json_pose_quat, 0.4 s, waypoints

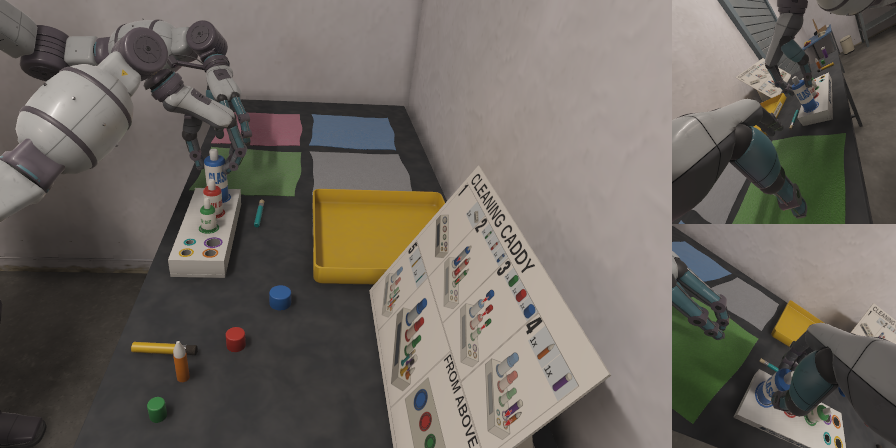R 687 109 126, 1 1 -100, 100 -1 1, 36, tips 22 28 153, 30 84 155, 6 83 154. L 684 320 96, 14 -22 -97, -48 84 -26, 119, tips 21 14 152, 30 -130 154, 6 -130 154. Base. Camera 881 -876 611, 6 84 -54, 100 -3 6
{"right": {"position": [0.687, 0.109, 0.126], "rotation": [0.001, 0.712, 0.702, 0.008], "gripper": 0.036, "thumb": [0.022, 0.028, 0.153], "index": [0.030, 0.084, 0.155], "middle": [0.006, 0.083, 0.154]}, "left": {"position": [0.684, 0.320, 0.096], "rotation": [0.038, -0.254, 0.958, -0.126], "gripper": 0.119, "thumb": [0.021, 0.014, 0.152], "index": [0.030, -0.130, 0.154], "middle": [0.006, -0.130, 0.154]}, "base": [0.000, 0.000, 0.000]}

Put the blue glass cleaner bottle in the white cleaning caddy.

{"right": {"position": [0.687, 0.109, 0.116], "gripper": 0.021, "thumb": [0.024, 0.047, 0.149], "index": [0.029, 0.070, 0.151], "middle": [0.006, 0.078, 0.153]}}
